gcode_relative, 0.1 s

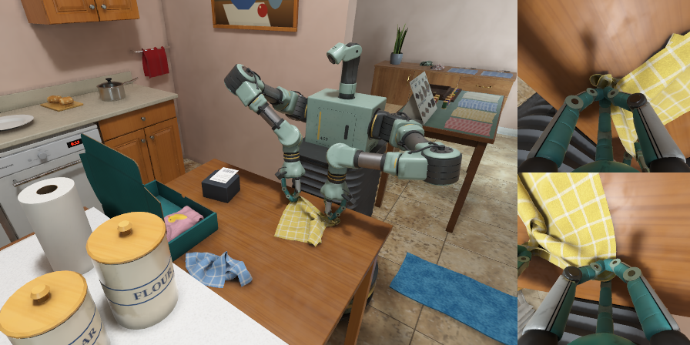R 364 -26 40, 14 20 -97, -49 -84 -24, 0, tips 0 -4 146, 5 3 149, -6 8 149. L 372 138 34, 0 1 -100, 100 -1 0, 0, tips 0 7 147, 3 -4 147, -6 -1 149. Base. Camera 1215 463 710, -69 -53 -50, -61 80 -1

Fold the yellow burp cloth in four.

T1 G91 G1 X0.0 Y0.0 Z0.0 A0.0 B0.0 C0.0 S51.5
T2 G91 G1 X0.0 Y0.0 Z0.0 A0.0 B0.0 C0.0 S51.2
